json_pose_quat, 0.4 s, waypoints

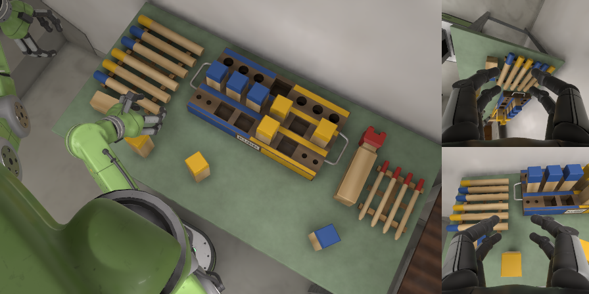R 384 92 191, 70 -2 -71, -4 -100 -1, 52, tips 18 -34 147, 18 34 146, -18 34 146, -18 -34 147. L 413 426 228, 24 -28 -93, 93 33 14, 52, tips 19 34 146, 18 -34 146, -18 -34 146, -18 34 146. Base. Camera 110 -306 1199, 26 17 -95, 50 -87 -2
{"right": {"position": [0.384, 0.092, 0.191], "rotation": [0.001, 0.924, -0.022, 0.381], "gripper": 0.052, "thumb": [0.018, -0.034, 0.147], "index": [0.018, 0.034, 0.146], "middle": [-0.018, 0.034, 0.146], "ring": [-0.018, -0.034, 0.147]}, "left": {"position": [0.413, 0.426, 0.228], "rotation": [0.185, 0.575, 0.795, -0.043], "gripper": 0.052, "thumb": [0.019, 0.034, 0.146], "index": [0.018, -0.034, 0.146], "middle": [-0.018, -0.034, 0.146], "ring": [-0.018, 0.034, 0.146]}, "base": [0.000, 0.000, 0.000]}

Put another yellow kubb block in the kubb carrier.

{"right": {"position": [0.366, 0.007, 0.191], "rotation": [0.018, 0.974, -0.122, 0.193], "gripper": 0.061, "thumb": [0.018, -0.038, 0.147], "index": [0.018, 0.039, 0.147], "middle": [-0.018, 0.039, 0.147], "ring": [-0.018, -0.038, 0.147]}, "left": {"position": [0.414, 0.425, 0.228], "rotation": [0.184, 0.576, 0.795, -0.043], "index": [0.018, -0.035, 0.147], "middle": [-0.018, -0.035, 0.147]}}
